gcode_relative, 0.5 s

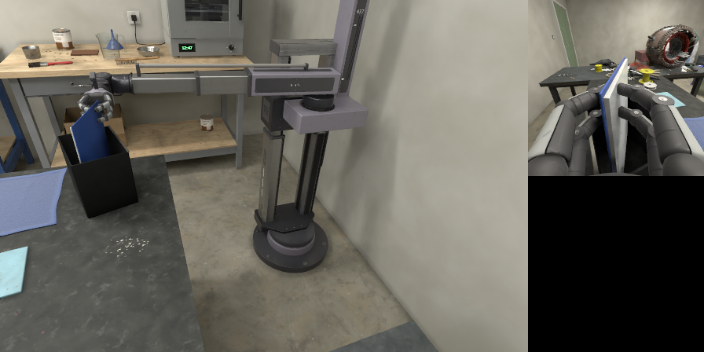R 198 -900 1051, 99 -8 -7, -9 -100 -1, 2, tips 18 -11 145, 18 7 144, -18 8 144, -18 -10 145. Camera 1253 -743 1489, -76 32 -56, 35 94 7

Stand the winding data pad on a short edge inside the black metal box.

G91 G1 X-3.0 Y-6.5 Z0.0 A0.2 B0.2 C0.0 S7.0
M100 (thumb) -0.7 -24.3 12.0
M100 (index) 0.0 34.0 21.1
M100 (middle) 0.0 29.2 15.2
M100 (ring) 0.0 -37.4 22.7
